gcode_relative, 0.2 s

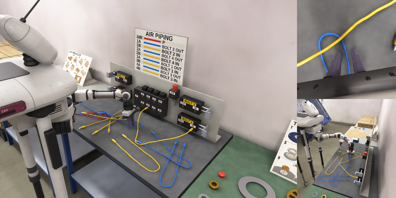R 734 15 868, 4 -20 -98, -96 -27 1, 26. Base. Camera -150 -853 1705, 69 57 -46, 65 -76 4

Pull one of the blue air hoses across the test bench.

G91 G1 X0.4 Y-0.5 Z-3.9
